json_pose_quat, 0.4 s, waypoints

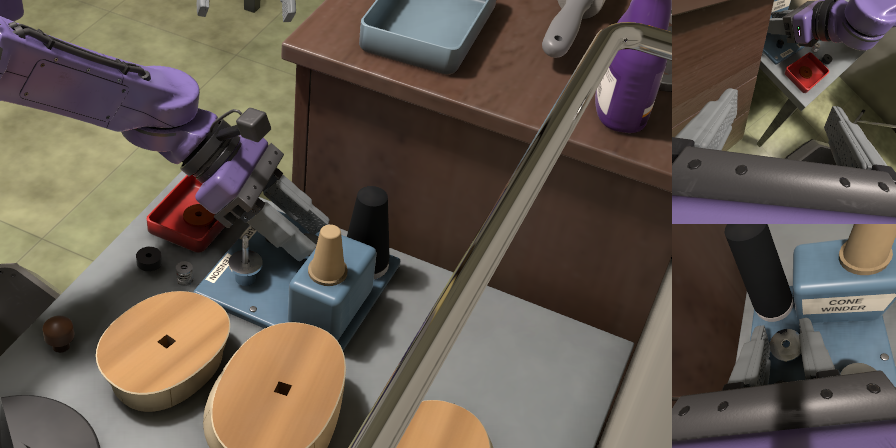R 585 160 44, 76 27 -58, 34 -94 0, 34. L 351 322 158, 58 -59 -56, -64 -76 15, 94. Camera 1088 -497 838, -42 59 -68, 78 62 6
{"right": {"position": [0.585, 0.160, 0.044], "rotation": [0.079, -0.877, -0.152, -0.450], "gripper": 0.034}, "left": {"position": [0.351, 0.322, 0.158], "rotation": [0.220, 0.841, -0.272, 0.413], "gripper": 0.094}}

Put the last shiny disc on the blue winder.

{"right": {"position": [0.576, 0.132, 0.112], "rotation": [0.099, -0.869, -0.193, -0.446], "gripper": 0.000}, "left": {"position": [0.351, 0.321, 0.158]}}
